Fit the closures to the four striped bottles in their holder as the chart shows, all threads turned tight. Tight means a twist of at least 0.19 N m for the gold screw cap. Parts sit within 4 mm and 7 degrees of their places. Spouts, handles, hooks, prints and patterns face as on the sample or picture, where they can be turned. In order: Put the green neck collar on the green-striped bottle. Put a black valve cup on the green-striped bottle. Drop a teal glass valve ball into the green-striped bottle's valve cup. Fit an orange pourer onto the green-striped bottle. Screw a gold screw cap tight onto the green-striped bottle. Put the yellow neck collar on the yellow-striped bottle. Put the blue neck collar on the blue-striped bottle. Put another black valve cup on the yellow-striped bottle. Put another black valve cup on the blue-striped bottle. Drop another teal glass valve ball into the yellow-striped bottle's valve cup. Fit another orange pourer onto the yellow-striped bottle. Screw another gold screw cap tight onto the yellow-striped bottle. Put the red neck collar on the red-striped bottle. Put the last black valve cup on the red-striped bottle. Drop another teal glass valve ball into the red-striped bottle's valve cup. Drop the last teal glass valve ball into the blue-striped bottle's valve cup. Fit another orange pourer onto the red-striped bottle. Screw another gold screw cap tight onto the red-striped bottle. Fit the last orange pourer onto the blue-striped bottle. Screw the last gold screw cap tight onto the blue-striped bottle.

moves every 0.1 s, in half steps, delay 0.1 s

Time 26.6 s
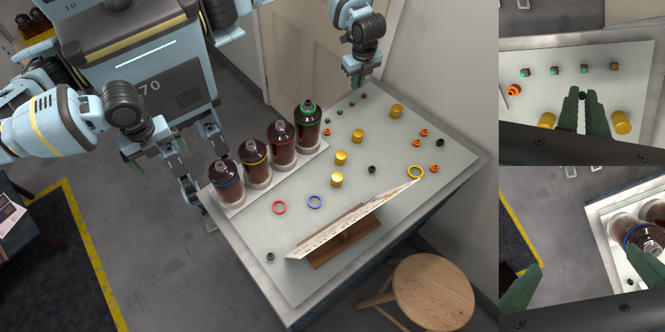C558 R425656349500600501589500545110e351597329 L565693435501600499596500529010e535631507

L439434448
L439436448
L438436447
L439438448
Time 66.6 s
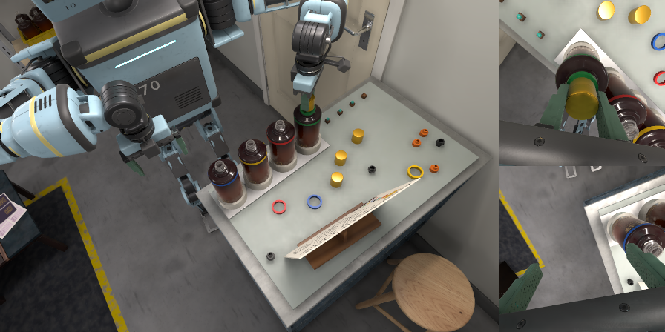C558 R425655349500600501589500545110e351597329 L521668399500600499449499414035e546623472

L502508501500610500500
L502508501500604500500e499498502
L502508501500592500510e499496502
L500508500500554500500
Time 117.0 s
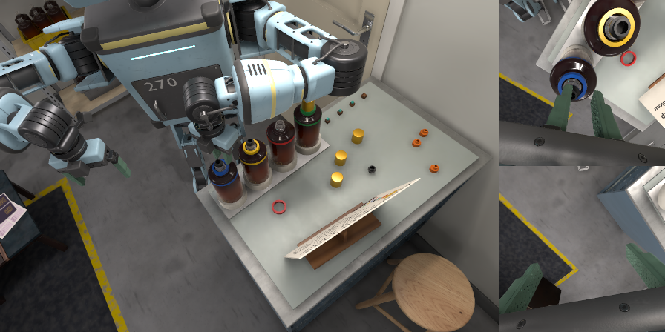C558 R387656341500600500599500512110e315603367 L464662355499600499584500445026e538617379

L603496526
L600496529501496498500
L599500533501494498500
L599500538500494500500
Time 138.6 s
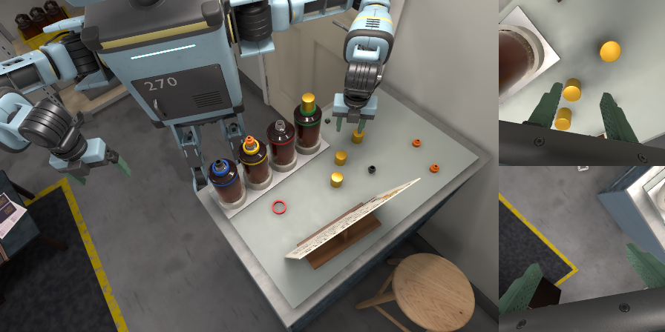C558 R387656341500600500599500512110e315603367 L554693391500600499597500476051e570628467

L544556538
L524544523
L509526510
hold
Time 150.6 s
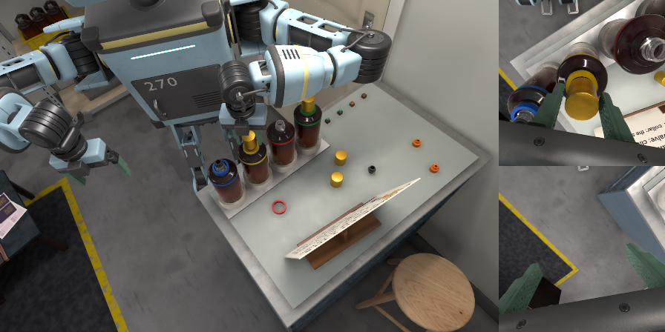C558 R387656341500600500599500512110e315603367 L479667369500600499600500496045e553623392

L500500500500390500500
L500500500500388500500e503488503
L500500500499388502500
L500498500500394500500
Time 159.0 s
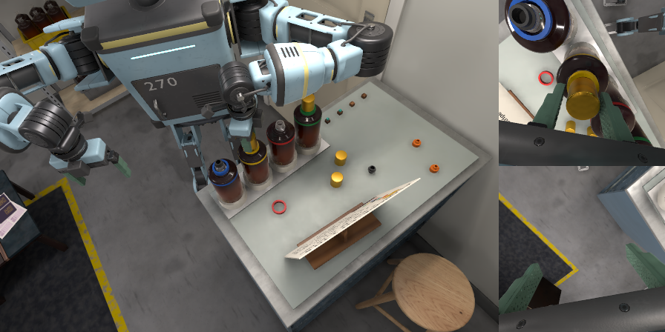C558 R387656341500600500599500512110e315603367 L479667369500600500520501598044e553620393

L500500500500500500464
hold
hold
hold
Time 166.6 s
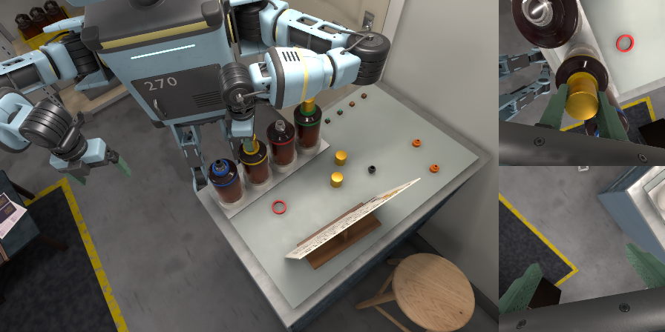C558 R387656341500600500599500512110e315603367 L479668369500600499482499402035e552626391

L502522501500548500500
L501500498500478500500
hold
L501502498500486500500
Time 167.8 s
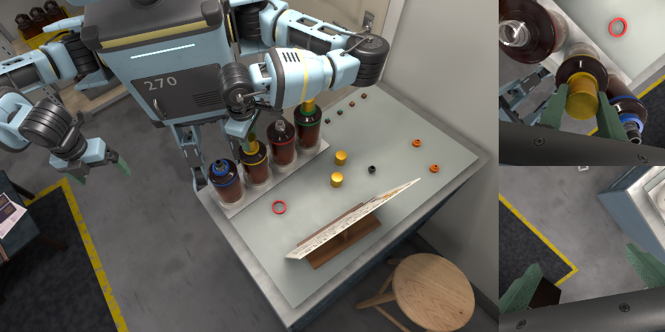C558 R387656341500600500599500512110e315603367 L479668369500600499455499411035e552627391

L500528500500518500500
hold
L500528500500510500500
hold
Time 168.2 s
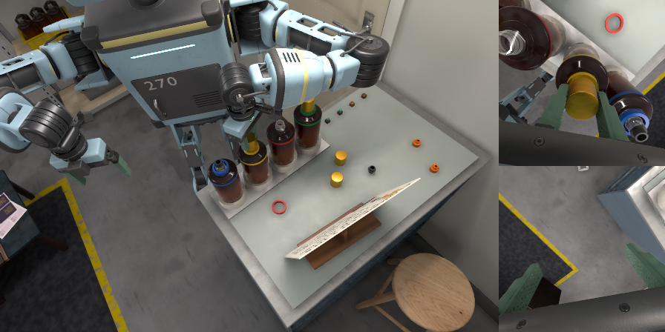C558 R387656341500600500599500512110e315603367 L479668369500600499447499415035e552627391

hold
L500514500
L500504500500510500512
L500502500
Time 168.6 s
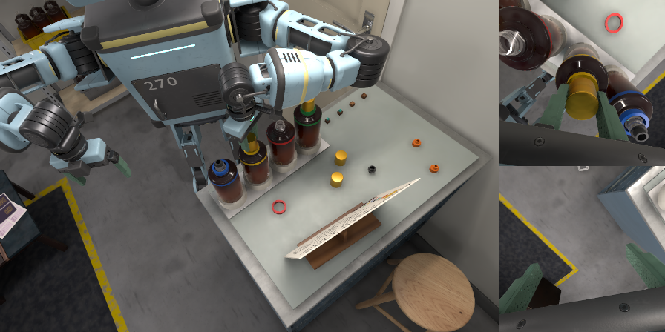C558 R387656341500600501599500512110e315603367 L479668369500600499447499415035e552627391

hold
hold
L500500500
L501490498
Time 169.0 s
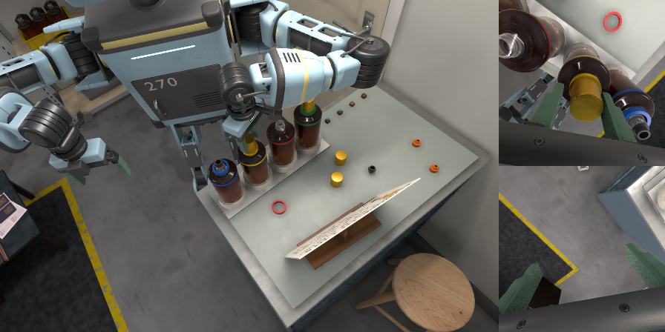C558 R387656341500600500599500512110e315603367 L479668369500600499444499417047e552627391

L501478498
L498460499e498472499
L498452499500498500500
L498456499500494500500
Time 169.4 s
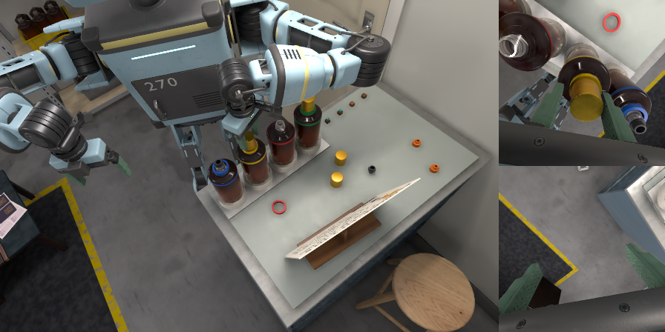C558 R388656341500600500599500512110e315603367 L479664369500600499444500417047e552625391

L500472500500488500500
L500480500500486500500
L500484500500486500500
hold
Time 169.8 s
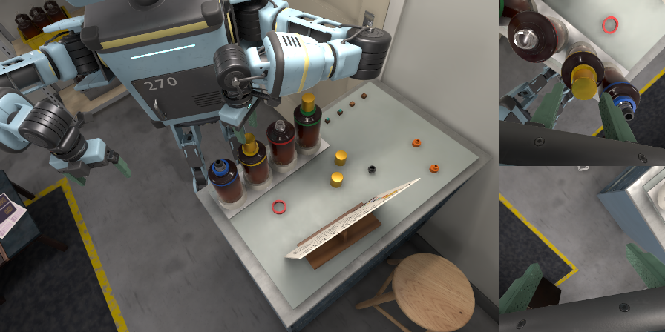C558 R387656341500600500599500512110e315603367 L479656369501600499450499413047e551620391

hold
hold
hold
hold
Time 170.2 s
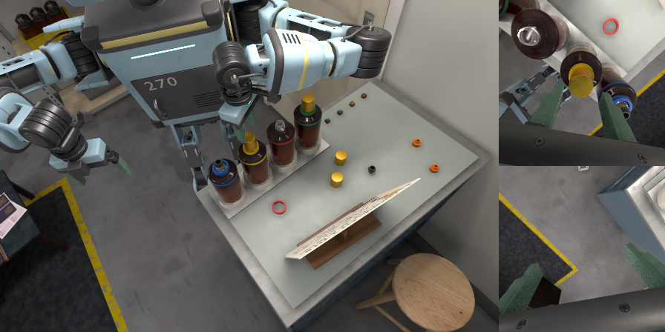C558 R387656341500600500599500512110e315603367 L479655369501600499453499412047e551619390

hold
L501502498
hold
hold
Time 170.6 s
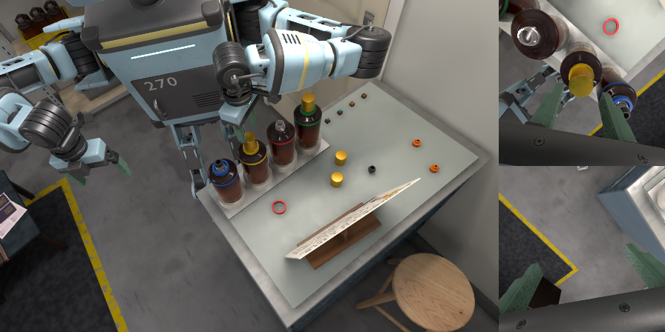C558 R387656341500600500599500512110e315603367 L479655369501600499453499412047e551620390

hold
B499498500
B497491500
L499500502 B494483501
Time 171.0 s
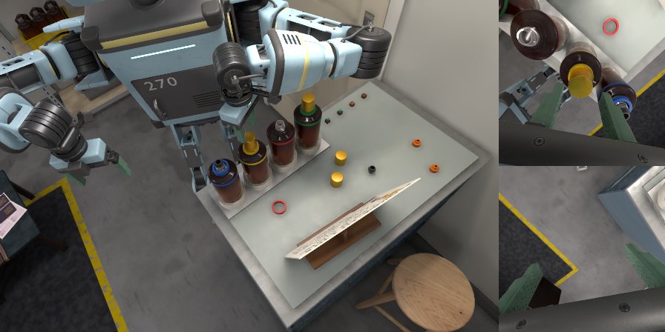C558 R387656341500600500599500512110e315603367 L479655369500600499453499412047e551620391

L495500503500500500500 B492476501
L493498502 B491473501
B491475500
B493482500
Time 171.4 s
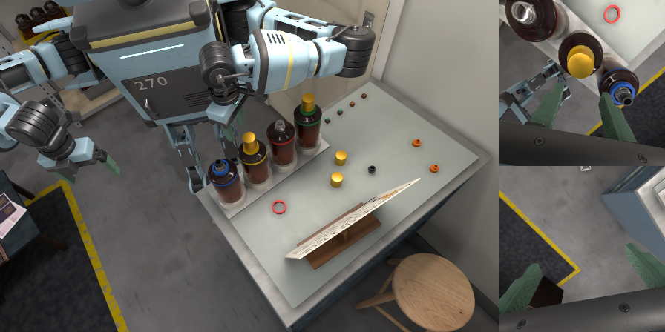C558 R378656343500600500599500513110e306603368 L470655371500600499453499412047e542620393

B497491500
hold
hold
L503502499
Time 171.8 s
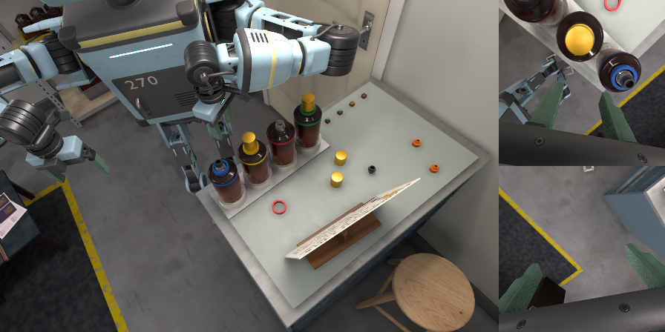C558 R372656344500600500599500513110e300603370 L464655373500600499453499412047e536620394

hold
hold
hold
hold
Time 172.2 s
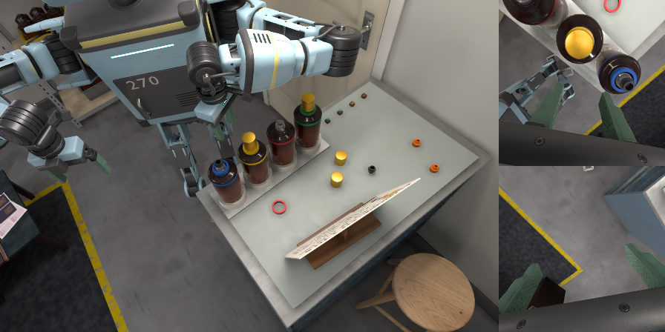C558 R373656344500600500599500513110e301603370 L465655372500600499453499412047e537620394

L503502480500498500512
L503504459500496500500e495492496
L511508436500494500500e495486496
L520512420500492500500e496494494
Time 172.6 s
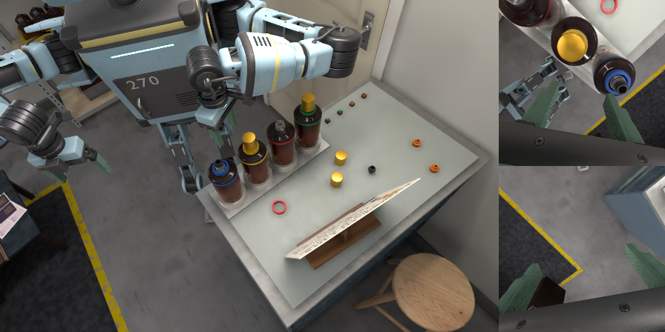C558 R373656344500600500599500513110e301603370 L465656368500600499454499411059e536619394

L536526419500492500500e499512497
L544540426500490500500e505522504
L546560444498490499500
L544578462498490499500
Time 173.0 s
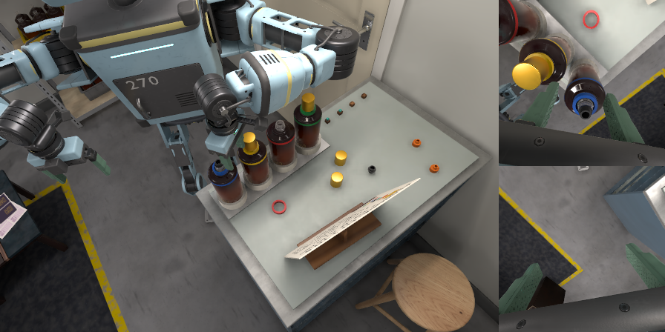C558 R373656344500600500599500513110e301603370 L472661352500600500460500408059e535620393

L544586475497490501500
L542586480499490502500
L541588484500490500500
L540590488500490500500
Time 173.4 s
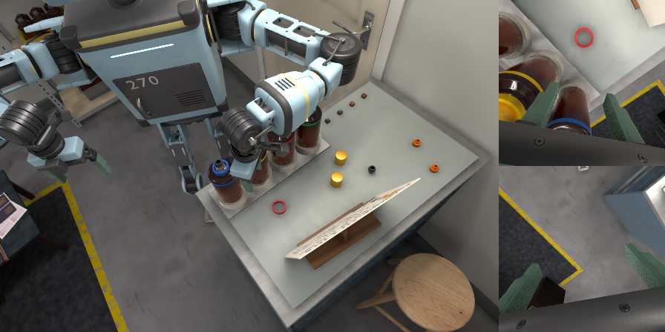C558 R373656344500600500599500513110e301603370 L481678345499600499467499406059e539629397

L541590491500490500500
L540590492498492499500
L535588495498492499500
L530584498500492500500
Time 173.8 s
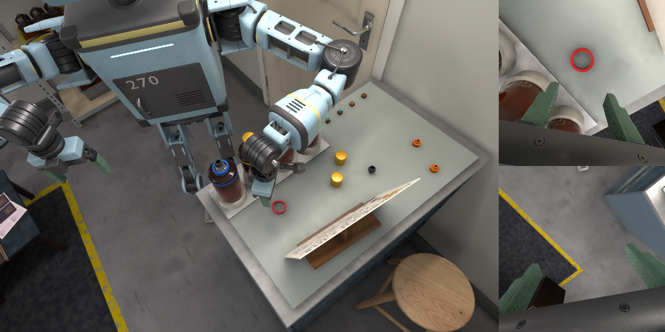C558 R373656344500600500599500513110e301603370 L490698342499600499474499404059e541638401

L520568498500494500500
L508546501
L502524501
hold
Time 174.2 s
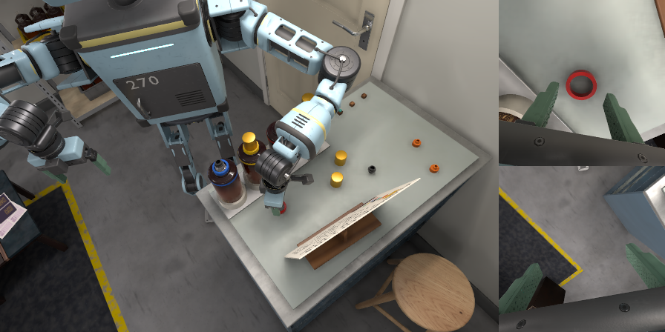C558 R373656344500600500599500513110e301603370 L494713342499600500478499402059e541644403

hold
L500500500
L500502500
L500510500
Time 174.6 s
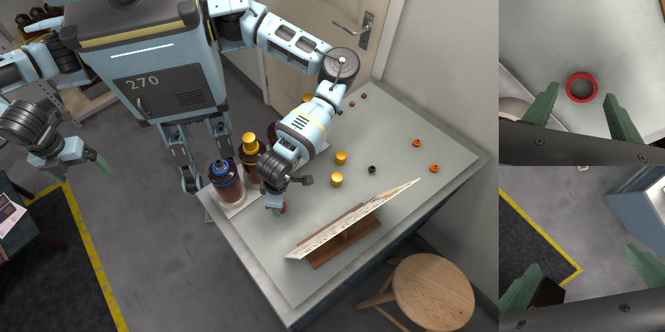C558 R373656344500600500599500513110e301603370 L494714342499600499478499402059e541644403

L500518500
L500524500
L500522500
L500516500
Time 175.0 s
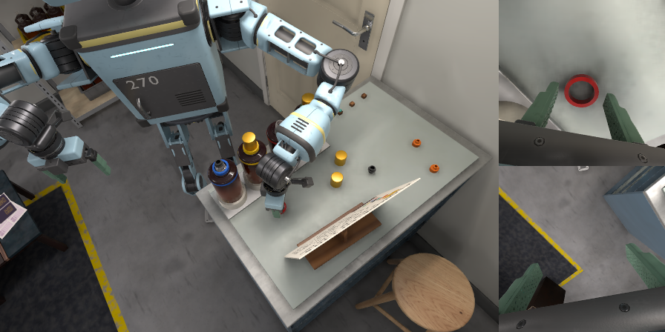C558 R373656344500600500599500513110e301603370 L494717342499600499478499402059e540645402

L500508500
hold
hold
L500500500500500500460
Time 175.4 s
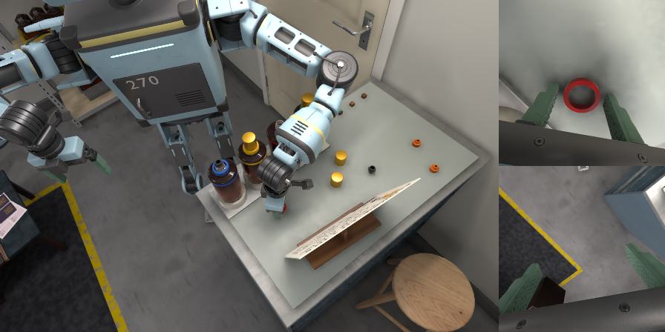C558 R373656344500600500599500513110e301603370 L494719342499600499478499402059e540646402

L500502500500500500460
L500502500500500500460
L500502500500500500460
L500502500500500500490
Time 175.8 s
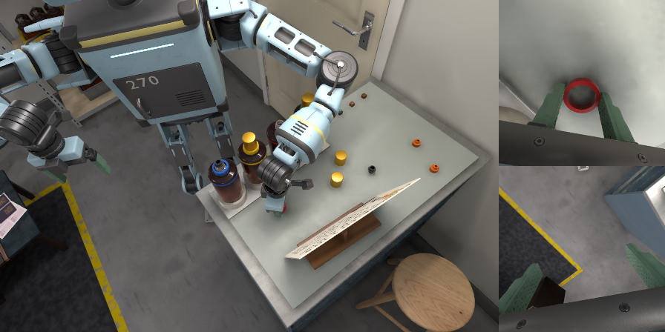C558 R373656344500600500599500513110e301603370 L494719342499600499478499402044e540646402

L500502500500500500490
L500502500500500500490
hold
hold
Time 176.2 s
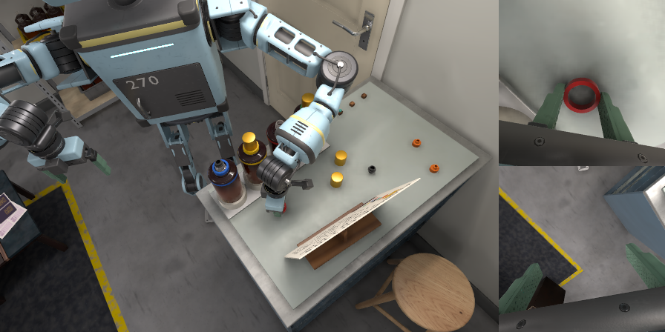C558 R373656344500600500599500513110e301603370 L494719342499600499478499402044e540646402

hold
hold
L499478502
L499452502500496500500
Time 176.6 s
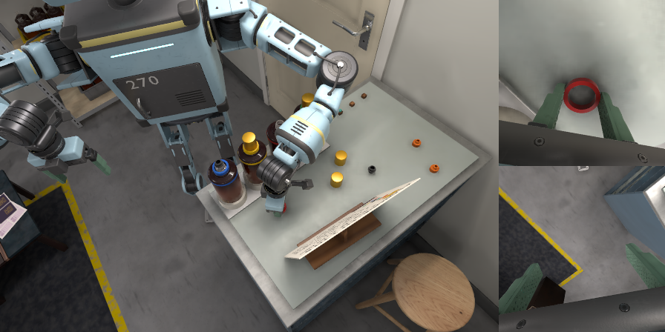C558 R373656344500600500599500513110e301603370 L494719342499600499478499402044e540646402

L501424504500488500500e515464505
L502408513500480500500e518458510
L503400522500476500500e520460517
L505398529500474500500e520460523
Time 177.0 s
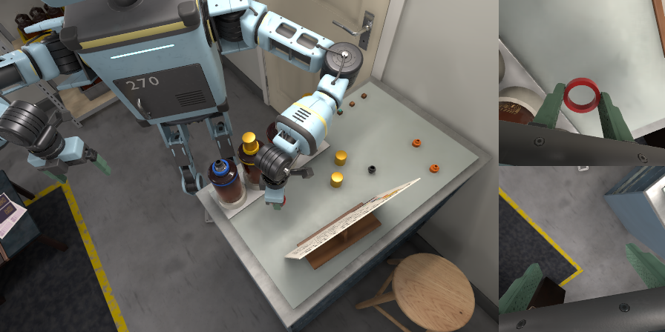C558 R373656344500600501599500513110e301603369 L494705343500600499486499401044e543640404

L506406540502474501500e520464528
L507408549502474501500e521464532
L508414558502474501500
L510420565502474501500
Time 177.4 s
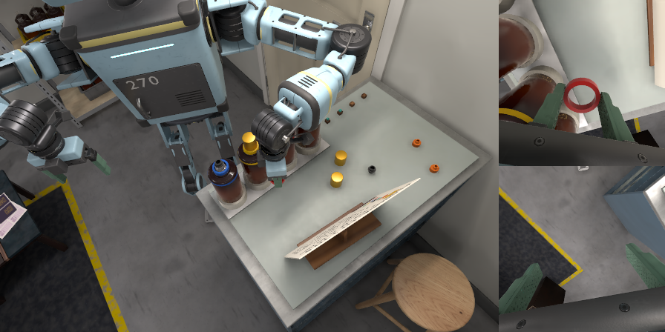C558 R373656344500600500599500513110e301603370 L496683352500600499506499400044e548632410

L510424571502474501500
L510432577500474500500
L511454586500476500500
L512478589502478501500
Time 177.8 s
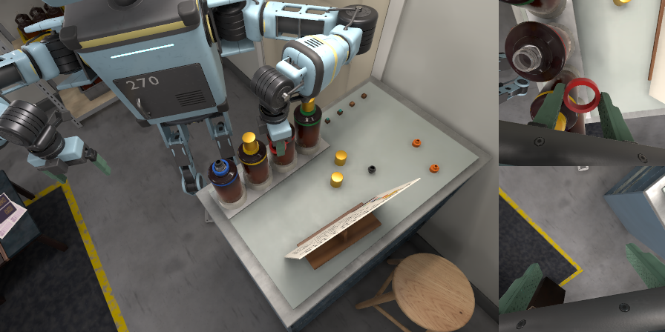C558 R373656344500600500599500513110e301603370 L498667367500600498525498403044e553626421

L511494575502482501500
L509500556502488501500
L503502528502494501500
hold
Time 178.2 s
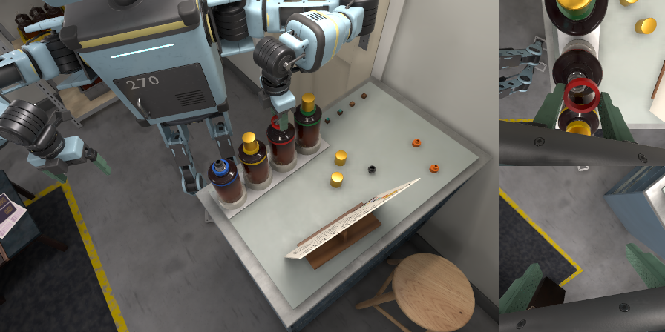C558 R373656344500600500599500513110e301603370 L501664383500600498538499407044e556625435

L500500500
hold
L500502500
L500510500
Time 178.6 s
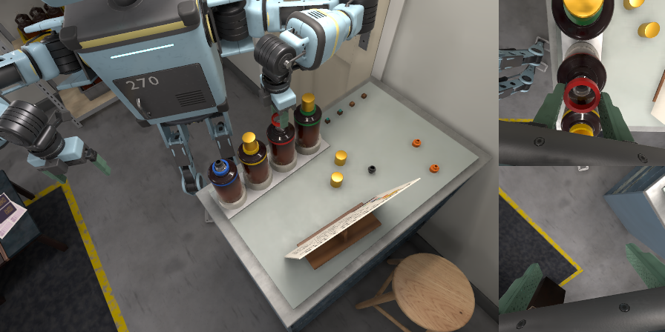C558 R373656344500600500599500513110e301603370 L501664384500600499539499408044e557625436

L500518500
L500530500
L500538500
L500532500
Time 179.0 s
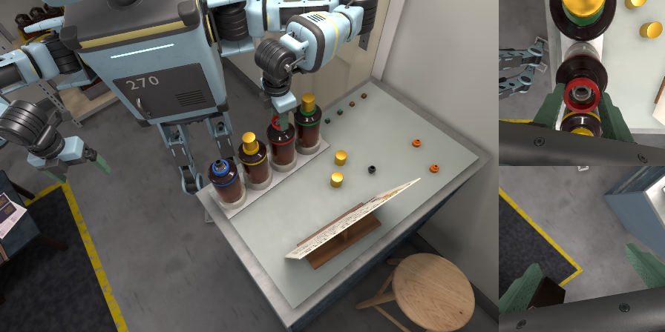C558 R373656344500600500599500513110e301603370 L501668384500600499538499408044e557626437

L500520500500500500512
L500510500
hold
L500502500
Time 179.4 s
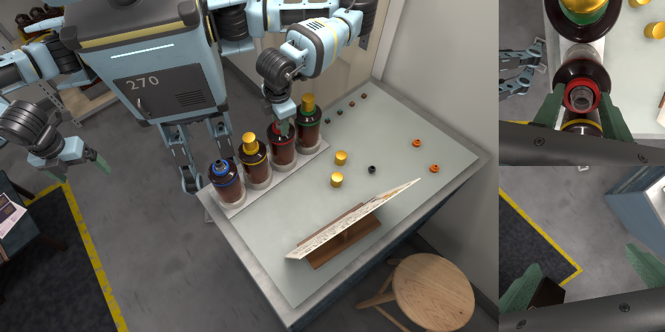C558 R373656344500600500599500513110e301603370 L501673384500600499539499408044e557627438

hold
hold
hold
hold
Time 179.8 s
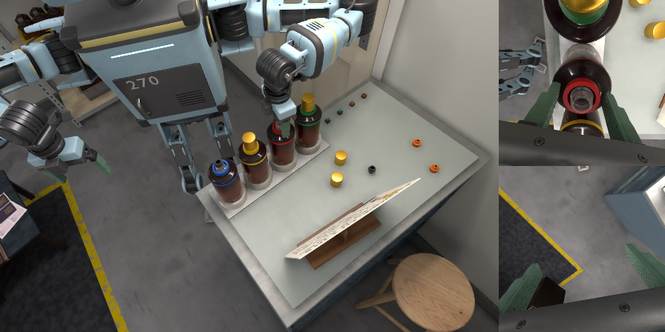C558 R373656344500600500599500513110e301603370 L501673384500600499539499408056e557627438

hold
hold
L500498500
hold
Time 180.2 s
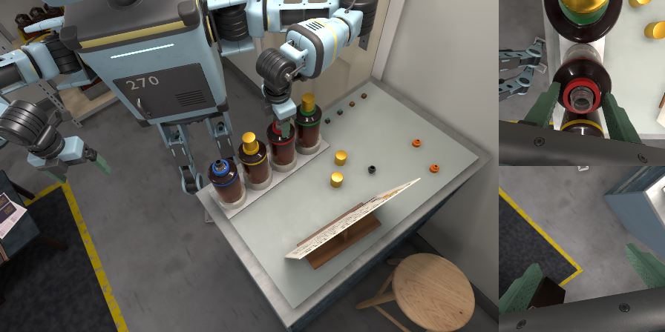C558 R373656344500600500599500513110e301603370 L501673384500600499539499408056e557627438

hold
hold
L500490500
L500480500
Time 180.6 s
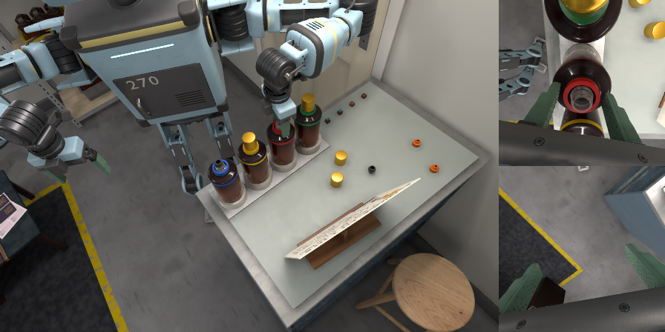C558 R373656344500600500599500513110e301603370 L501673384500600499539499408056e557627438

L498470499
L503464499501498498476
L525464494500492500500
L551474487500484500500
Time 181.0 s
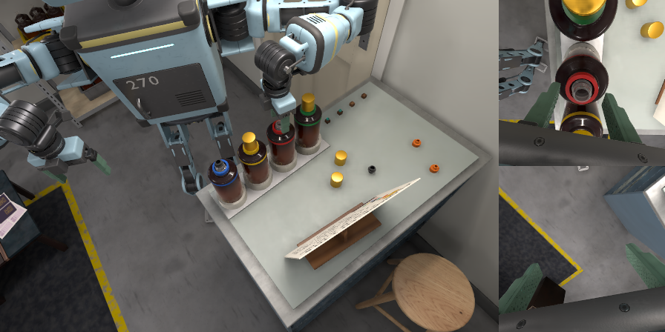C558 R373656344500600500599500513110e301603370 L501667384500600499539499408055e557626437

L575494483500476500500
L589514479500472500500
L594532479500470500500
L589544479501470498500
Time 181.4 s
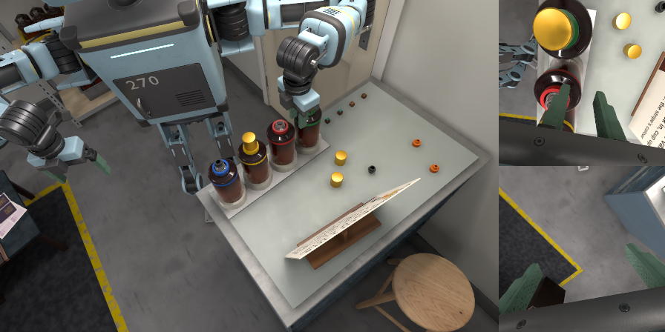C558 R373656344500600500599500513110e301603370 L515665381500600499553500415032e557625444

L587552481501468498500
L584556482498468499500
L584558482498470499500
L582560481500470500500
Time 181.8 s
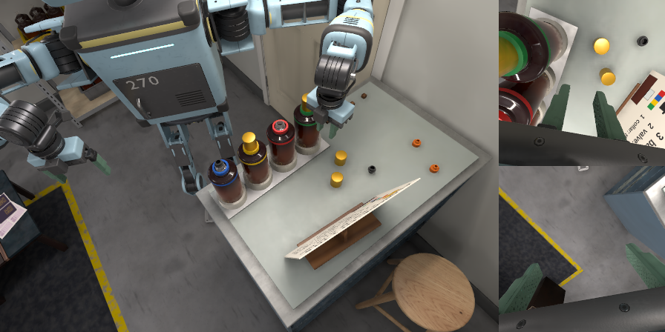C558 R373656344500600500599500513110e301603370 L534676376500600499571500430032e558626450

L580562481500470500500
L578562480499468497500
L576564481499470497500
L573568482498470499500
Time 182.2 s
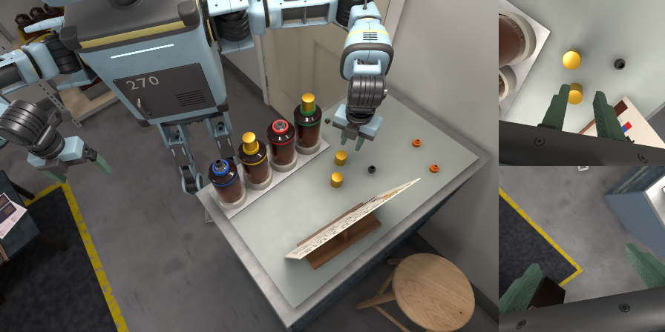C558 R373656344500600500599500513110e301603370 L552689372500600500586500448032e558628449

L566570484500470500500
L558570486500474500500e498512468
L539562490499484497500
L522544492499494497500
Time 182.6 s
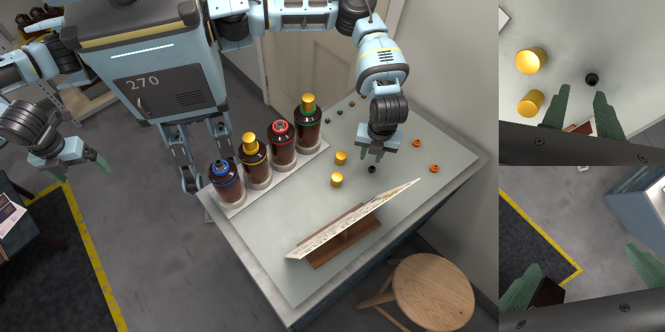C558 R373656344500600500599500513110e301603370 L566704369499600500595501468032e557631444

L505524497
L500508500
hold
hold
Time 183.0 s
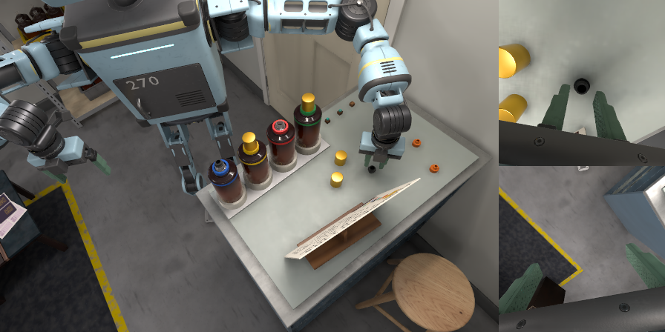C558 R373656344500600500599500513110e301603370 L569710368500600499596500470032e557632441

L500510500
L500520500
L500524500499500502500
L500522500
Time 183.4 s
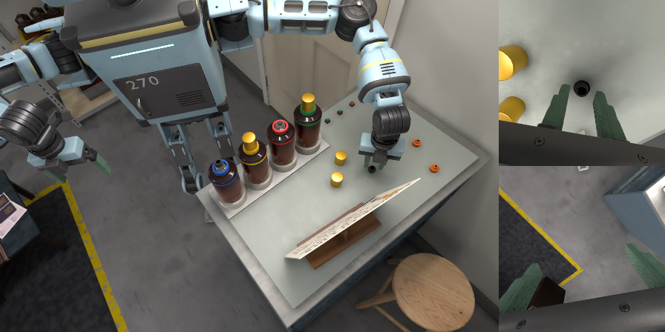C558 R373656344500600500599500513110e301603370 L569712368500600499595500470032e557633441

L500516500
L498508499
hold
L500502500
